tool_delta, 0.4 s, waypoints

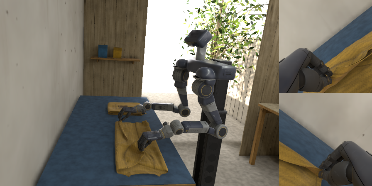R -106 651 1657, -54 84 -6, -83 -55 -10, 0, tips 15 38 125, 21 51 126, 4 50 126, -13 47 121, -28 49 109. L 52 627 1171, -44 90 -6, 89 44 11, 0, tips 14 -40 125, 23 -52 126, 5 -50 125, -12 -47 122, -28 -49 109. Base. Camera 1494, 2 25 97, 100 -7 0

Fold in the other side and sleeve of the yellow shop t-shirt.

R500494502490501500500t505538480i498478490m501490494r500500500l500500500 L501527512510500500500t505463481i496521490m500509495r500499500l500500500 B500500500
